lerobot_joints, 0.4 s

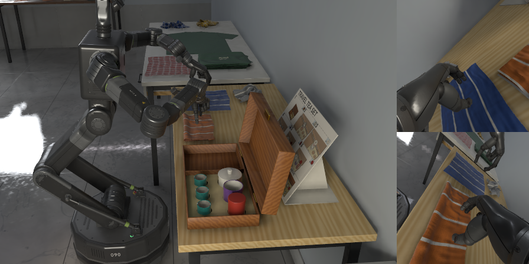R joints 61 45 -65 111 82 -61 -24, 422 -82 64, 4 4 -100, 18 98 4, 64, tips 15 8 124, 24 86 125, 7 86 125, -10 40 66, -21 39 59. L joints 79 59 -81 129 45 -74 67, 452 190 120, 6 -1 -100, -99 13 -6, 46, tips 15 -17 124, 24 -77 126, 6 -77 125, -10 -40 66, -21 -39 60. Torso joints 251. Base. Camera 316 -1826 870, 5 89 -45, 100 -7 -1
{"right_j1.pos": 60.6, "right_j2.pos": 45.3, "right_j3.pos": -64.7, "right_j4.pos": 111.2, "right_j5.pos": 81.6, "right_j6.pos": -60.6, "right_j7.pos": -23.6, "right_grip.pos": 66, "right_thumb_x.pos": 14.9, "right_thumb_y.pos": 7.7, "right_thumb_z.pos": 124.4, "right_index_x.pos": 23.7, "right_index_y.pos": 86.3, "right_index_z.pos": 125.4, "right_middle_x.pos": 6.8, "right_middle_y.pos": 86.3, "right_middle_z.pos": 125.3, "right_ring_x.pos": -9.6, "right_ring_y.pos": 40.1, "right_ring_z.pos": 65.7, "right_little_x.pos": -21.4, "right_little_y.pos": 38.9, "right_little_z.pos": 59.2, "left_j1.pos": 79.2, "left_j2.pos": 59.2, "left_j3.pos": -80.9, "left_j4.pos": 129.2, "left_j5.pos": 44.6, "left_j6.pos": -73.6, "left_j7.pos": 66.8, "left_grip.pos": 47, "left_thumb_x.pos": 14.9, "left_thumb_y.pos": -16.7, "left_thumb_z.pos": 124.5, "left_index_x.pos": 23.7, "left_index_y.pos": -77.2, "left_index_z.pos": 125.5, "left_middle_x.pos": 6.3, "left_middle_y.pos": -77.3, "left_middle_z.pos": 125.3, "left_ring_x.pos": -9.7, "left_ring_y.pos": -40.0, "left_ring_z.pos": 65.9, "left_little_x.pos": -21.0, "left_little_y.pos": -39.5, "left_little_z.pos": 59.7, "t1.pos": 250.8, "forward.pos": 0.0, "left.pos": 0.0, "turn_left.pos": 0.0}

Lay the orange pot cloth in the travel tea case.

{"right_j1.pos": 62.2, "right_j2.pos": 39.0, "right_j3.pos": -66.7, "right_j4.pos": 104.1, "right_j5.pos": 86.2, "right_j6.pos": -65.1, "right_j7.pos": -33.8, "right_grip.pos": 73, "right_thumb_x.pos": 14.9, "right_thumb_y.pos": 4.2, "right_thumb_z.pos": 124.4, "right_index_x.pos": 23.7, "right_index_y.pos": 89.7, "right_index_z.pos": 125.4, "right_middle_x.pos": 5.8, "right_middle_y.pos": 89.7, "right_middle_z.pos": 125.3, "right_ring_x.pos": -9.6, "right_ring_y.pos": 40.1, "right_ring_z.pos": 65.8, "right_little_x.pos": -21.0, "right_little_y.pos": 39.0, "right_little_z.pos": 59.0, "left_j1.pos": 80.8, "left_j2.pos": 62.8, "left_j3.pos": -79.4, "left_j4.pos": 125.3, "left_j5.pos": 52.2, "left_j6.pos": -69.9, "left_j7.pos": 57.8, "left_grip.pos": 59, "left_thumb_x.pos": 14.8, "left_thumb_y.pos": -9.2, "left_thumb_z.pos": 124.5, "left_index_x.pos": 23.7, "left_index_y.pos": -84.1, "left_index_z.pos": 125.5, "left_middle_x.pos": 6.3, "left_middle_y.pos": -84.0, "left_middle_z.pos": 125.4, "left_ring_x.pos": -9.7, "left_ring_y.pos": -40.0, "left_ring_z.pos": 65.9, "left_little_x.pos": -20.8, "left_little_y.pos": -39.5, "left_little_z.pos": 59.8, "t1.pos": 250.8, "forward.pos": 0.0, "left.pos": -0.2, "turn_left.pos": 0.0}
